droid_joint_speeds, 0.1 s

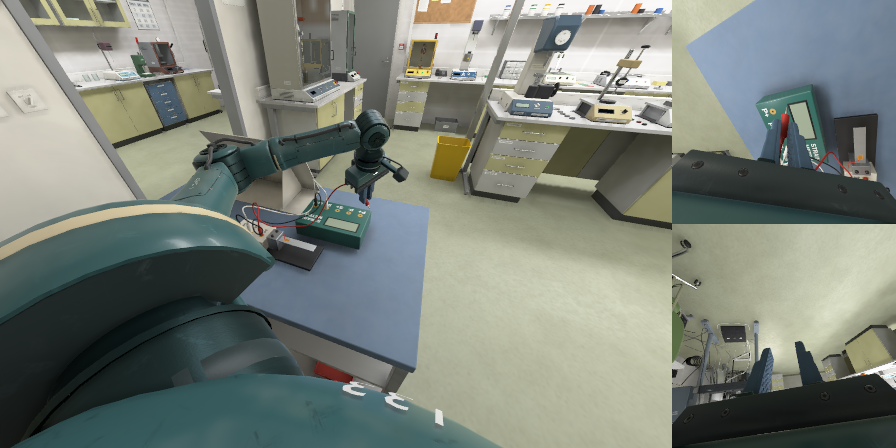R joints -25 116 28 120 -108 76 -90, 464 -415 289, 46 -42 -78, 67 75 0, 32. L joints 75 62 -67 96 68 -94 115, 517 387 190, 24 17 -96, -97 12 -22, 11. Torso joints 449. Base. Head 46 40. Camera 88 61 537, 53 55 -64, 72 -69 0

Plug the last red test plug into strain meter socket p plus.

[0.00, 0.00, 0.00, 0.00, 0.00, 0.00, 0.00, 0.71, 0.10, -0.17, -0.19, -0.16, -0.51, -0.06, -0.44, 1.00, 0.000, 0.000, 0.000, 0.00, 0.00, 0.00]
